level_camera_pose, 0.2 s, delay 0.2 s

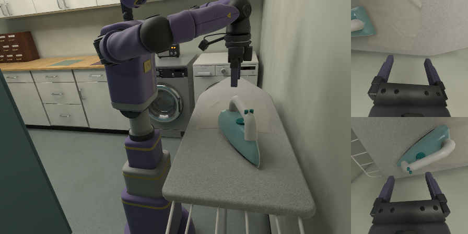R 159 188 617, -1 100 -1, 34 2 94, 68. L 259 162 959, 0 100 0, 26 0 97, 68. Camera 1307, -4 43 90, 100 9 0
R540547404499600499534502594068 L565540490500600500526500597068

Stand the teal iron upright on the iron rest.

R542550407497600496560505580068
